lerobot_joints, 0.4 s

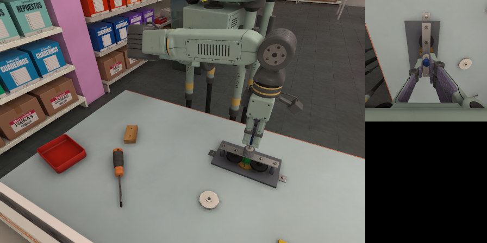R joints 7 112 -79 102 -66 96 1, 540 351 116, 1 0 -100, 99 13 1, 13. Torso joints 598. Base. Camera 1002 440 520, -64 -45 -63, -57 82 0
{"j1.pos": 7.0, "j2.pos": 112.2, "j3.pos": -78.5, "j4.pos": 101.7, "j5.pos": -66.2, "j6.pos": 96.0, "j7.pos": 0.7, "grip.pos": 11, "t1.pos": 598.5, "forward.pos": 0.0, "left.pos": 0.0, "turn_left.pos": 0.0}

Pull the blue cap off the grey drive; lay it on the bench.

{"j1.pos": 10.3, "j2.pos": 113.2, "j3.pos": -75.5, "j4.pos": 110.5, "j5.pos": -63.6, "j6.pos": 94.6, "j7.pos": 6.6, "grip.pos": 0, "t1.pos": 598.3, "forward.pos": -0.1, "left.pos": 0.1, "turn_left.pos": 0.0}
